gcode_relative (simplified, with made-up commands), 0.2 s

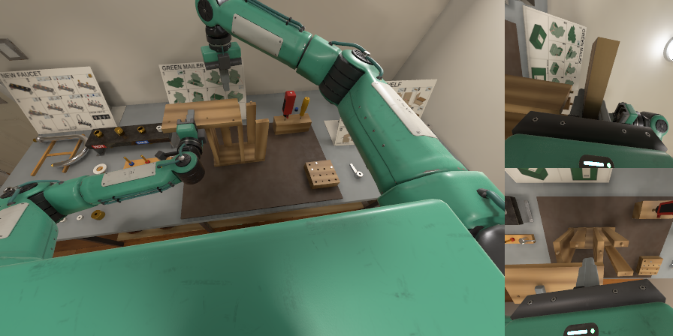R 684 -2 355, -4 0 -100, 16 -99 0, 0. L 595 123 315, 100 -1 -1, 1 -1 100, 18. Base. Head -9 58. Camera 125 -10 707, 52 -8 -85, -15 -99 0

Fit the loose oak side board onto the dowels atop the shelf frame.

T1 G91 G1 X-1.1 Y-0.5 Z1.2 A0.0 B0.1 C0.3 S0.0
T2 G91 G1 X-2.9 Y-46.2 Z0.0 A0.2 B-0.2 C-0.3 S0.0
